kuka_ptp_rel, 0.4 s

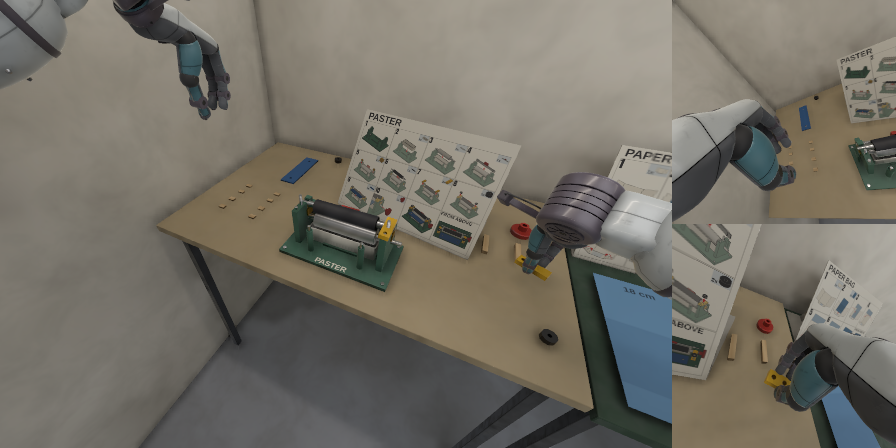R joints 102 64 -80 117 42 -93 98, 705 -369 881, 1 -1 -100, 70 -71 2, 18, tips 21 38 153, 34 77 155, 9 77 154. L joints 125 62 -73 103 73 -82 39, 776 345 1168, 0 0 -100, -100 0 0, 34, tips 22 -31 153, 33 -85 155, 9 -85 155. Torso joints 397. Base. Head 8 41. Camera 232 12 1355, 75 11 -66, 14 -99 0

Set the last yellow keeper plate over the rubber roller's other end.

R: PTP_REL {A1 6.23, A2 -2.77, A3 2.75, A4 2.08, A5 5.73, A6 -1.32, A7 -9.65}
R: GRIP(3.5)
L: PTP_REL {A1 0.03, A2 -0.05, A3 0.02, A4 -0.10, A5 0.02, A6 -0.02, A7 -0.06}
